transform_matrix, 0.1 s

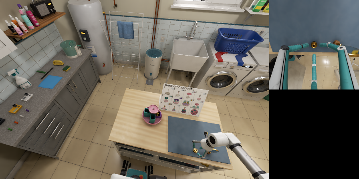R 345 -463 70, 0 0 -100, -49 -87 0, 46, tips 0 -29 200, 25 15 199, -26 15 199. Base. Camera 52 2 1109, 62 12 -78, 19 -98 -1
matrix: 0.873 -0.489 -0.001 0.345 -0.489 -0.873 0.001 -0.463 -0.002 -0.001 -1.000 0.070; gripper: 0.046; thumb: 0.000 -0.029 0.200; index: 0.025 0.015 0.199; middle: -0.026 0.015 0.199
base: 0.000 0.000 0.000

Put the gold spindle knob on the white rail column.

matrix: 0.872 -0.490 0.002 0.346 -0.490 -0.872 0.000 -0.464 0.001 -0.001 -1.000 0.068; index: 0.025 0.014 0.200; middle: -0.026 0.014 0.200
